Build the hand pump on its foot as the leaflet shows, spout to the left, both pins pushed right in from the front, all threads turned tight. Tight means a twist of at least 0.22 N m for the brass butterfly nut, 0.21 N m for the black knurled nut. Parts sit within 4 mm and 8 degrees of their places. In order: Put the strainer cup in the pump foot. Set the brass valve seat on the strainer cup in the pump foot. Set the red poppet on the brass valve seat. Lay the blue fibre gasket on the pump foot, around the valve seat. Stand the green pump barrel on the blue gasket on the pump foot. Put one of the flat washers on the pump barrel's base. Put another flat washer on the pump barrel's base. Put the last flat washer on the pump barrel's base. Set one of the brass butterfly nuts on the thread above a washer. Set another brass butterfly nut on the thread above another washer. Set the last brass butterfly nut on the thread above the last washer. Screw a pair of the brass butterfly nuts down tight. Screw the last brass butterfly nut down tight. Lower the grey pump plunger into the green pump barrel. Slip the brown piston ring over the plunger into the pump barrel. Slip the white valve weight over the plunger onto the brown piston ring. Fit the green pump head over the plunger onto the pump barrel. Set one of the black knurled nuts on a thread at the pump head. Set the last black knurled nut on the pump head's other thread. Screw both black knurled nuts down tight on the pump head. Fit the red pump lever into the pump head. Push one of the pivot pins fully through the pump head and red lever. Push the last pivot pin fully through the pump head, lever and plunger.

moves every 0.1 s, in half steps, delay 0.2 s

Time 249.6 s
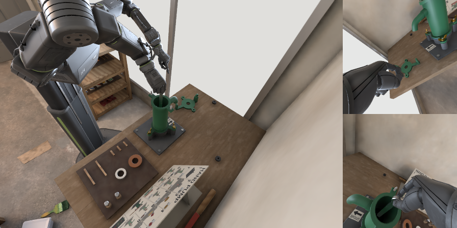C551 R495630388513599511565500424000t513532604i515545605m505538552r491536547l482535543e445543347 L496661477500600500416500554000t528435580i524411604m505466554r492469549l481468546e430594544

Rt500488500m500499506r500499504l500499503
Rt499494500i498506500m500500505l501497504
Rm500500505r500498504l501498505
Rm500500502r500499504l500500503
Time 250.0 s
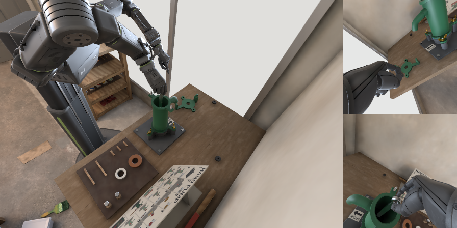C551 R495630388513599511565500424009t513523604i514554605m505537555r491536550l482535544e445543347 L496662477500600500416500554000t528435580i524411604m505466554r492469549l481468546e430594544

Rm500500502r500499503l500500502
Rm500500502l500500502
Rr500500501
Rm500500502
hold
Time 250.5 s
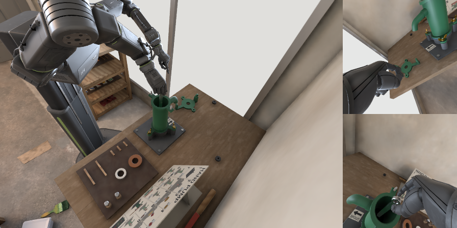C551 R495630388513599511565500424012t512522604i513556605m505537560r491534555l482533550e445543347 L496662477500600500416500554000t528435580i524411604m505466554r492469549l481468546e430594544

hold
R497478498m500500501
R494460494
R485448478500498500500
R475452456500496500500
R466470423501490498500e442486420
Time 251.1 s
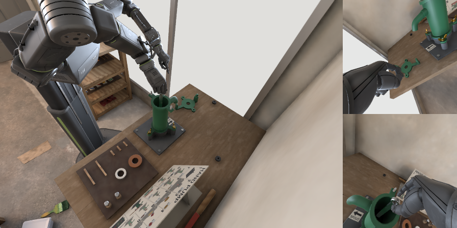C551 R495627388513599511565500424012t512522604i513556605m506537562r491534555l482533550e443541346 L496662477500600500416500554000t528435580i524411604m505466554r492469549l481468546e430594544

R464494398503484499500e436506394
R479528389505476499500e449552364
R496558391505468499500e462602346
R513578394505464499500e464638346
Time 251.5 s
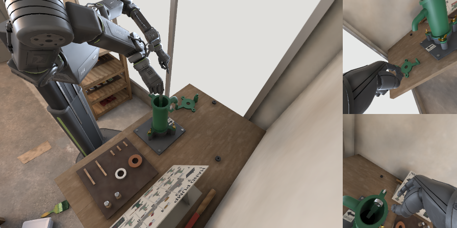C551 R491621378513598512569500427012t512522604i513556605m506537562r491534555l482533550e434539334 L496661477500600499416500554000t528435580i524411604m505466554r492469549l481468546e430594544

R519586398505462499500e452654359
R518588397506460497500e434656379
R512590399506460497500e422646402
R501592399505460496500e410634420
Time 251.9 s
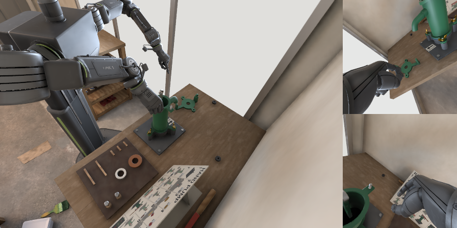C551 R491631362510598517580502440012t512522604i513556605m506537562r491534555l482533550e427558309 L496661477500600500416500554000t528435580i524411604m505466554r492469549l481468546e430594544

R490594402505460496500e410618444
R476594405505460496500e405602457
R463594412506460497500e410580469
R448590417506462497500e414558481
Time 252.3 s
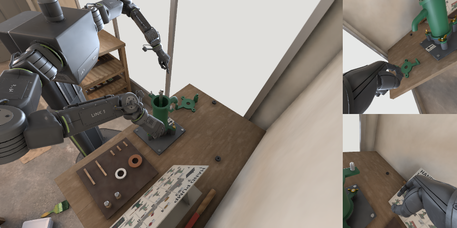C551 R493648344506597524593503463012t512522604i513556605m506537562r491534555l482533550e413581295 L496661477500600500416500554000t528435580i524411604m505466554r492469549l481468546e430594544

R436590424506462497500e419542488
R426586432505464496500
R419584437504466498500
R417584440504466498500
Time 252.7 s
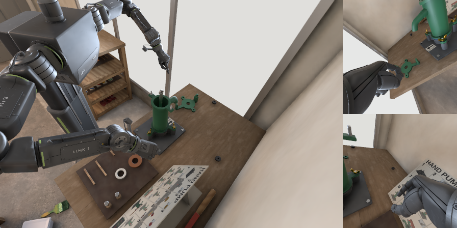C551 R485664330501596528599503486012t512522604i513556605m506537562r491534555l482533550e398593291 L496661477500600500416500554000t528435580i524411604m505466554r492469549l481468546e430594544

R414584441505466499500
R414584441505466499500
R416580442504468498500
R423574446504470498500
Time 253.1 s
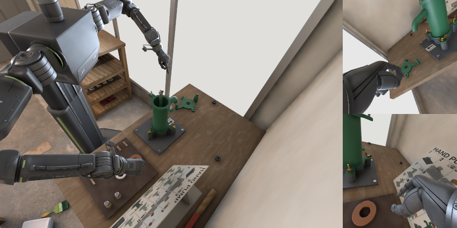C551 R471678320496595531600502506012t512522604i513556605m506537562r491534555l482533550e388597290 L496661477500600500416500554000t528435580i524411604m505466554r492469549l481468546e430594544

R432564454504472498500
R455544470502480497500
R477522484
hold
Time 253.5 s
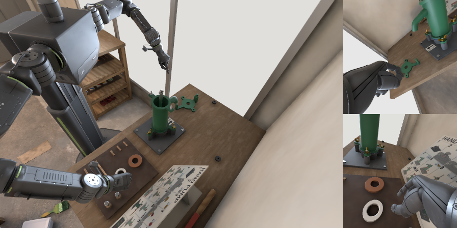C551 R457691311491594533597501523012t512522604i513556605m506537562r491534555l482533550e387598290 L496661477500600500416500554000t528435580i524411604m505466554r492469549l481468546e430594544

hold
hold
hold
hold
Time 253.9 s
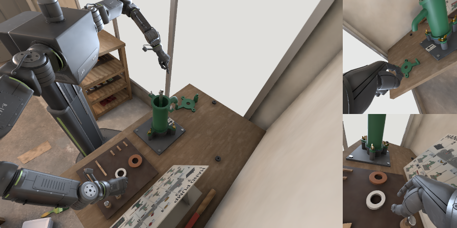C551 R455694309491594533596500527012t512522604i513556605m506537562r491534555l482533550e388599290 L496661477500600500416500554000t528435580i524411604m505466554r492469549l481468546e430594544

hold
R500498504
hold
hold
R499500502
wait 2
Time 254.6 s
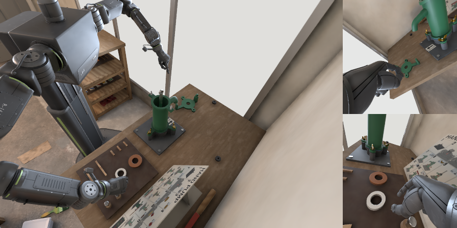C551 R455694309491594533596500527012t512522604i513556605m506537562r491534555l482533550e388599290 L496661477500600500416500554000t528435580i524411604m505466554r492469549l481468546e430594544

hold
B501504500
B504515500
B507531499
B511544499
B512551499
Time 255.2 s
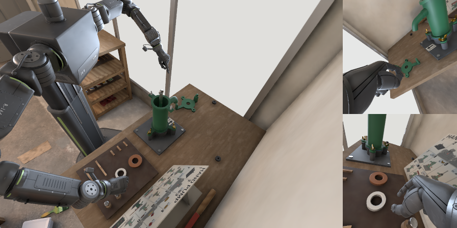C551 R455695310491594533596500527012t512522604i513556605m506537562r491534555l482533550e389599292 L496661478500600500416500554000t528435580i524411604m505466554r492469549l481468546e431594546

B513551499
B511545498
B508532499
B503516500
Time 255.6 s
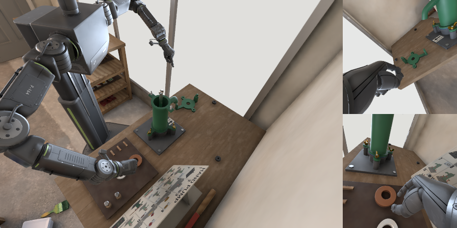C551 R463694331491594532596500527012t512522604i513556605m506537562r491534555l482533550e396599311 L505662499500600499416500554000t528435580i524411604m505466554r492469549l481468546e438594565

hold
hold
hold
hold
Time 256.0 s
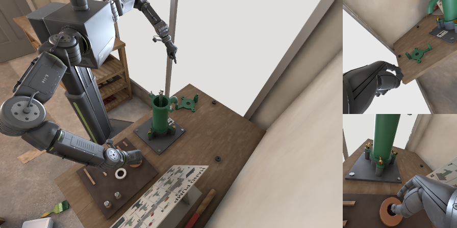C551 R466694339491594532596500527012t512522604i513556605m506537562r491534555l482533550e399599320 L508662507500600499416500555000t528435580i524411604m505466554r492469549l481468546e442594573

R500496507500500500500
hold
R497498501
hold
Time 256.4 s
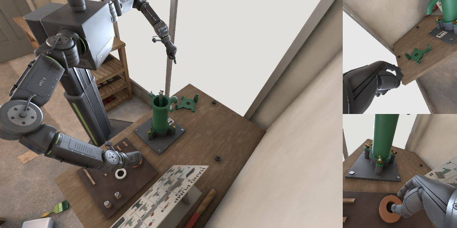C551 R466694338491594533596500527012t512522604i513556605m506537562r491534555l482533550e399599319 L508661505500600500416500555000t528435580i524411604m505466554r492469549l481468546e442594573

hold
hold
hold
Rt500498500i500503500
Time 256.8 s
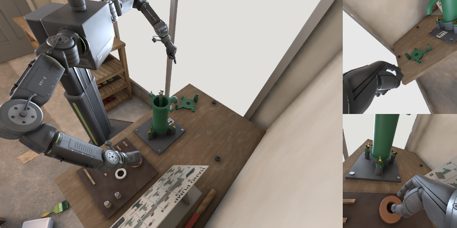C551 R466694338491594533596500527012t512522604i513556605m506537562r491534555l482533550e399599320 L508661506500600500416500555000t528435580i524411604m505466554r492469549l481468546e442594573

Rt500492500i500509500
Rt500487500i500514500
Rt500483500i500517500
Rt500481500i500518500
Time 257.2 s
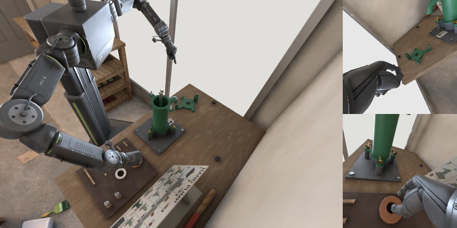C551 R466694338491594533596500527016t512520604i513559605m506537562r491534555l482533550e399599320 L508661506500600500416500555000t528435580i524411604m505466554r492469549l481468546e442594573

Rt500482500i500516500
Ri500511499
hold
hold
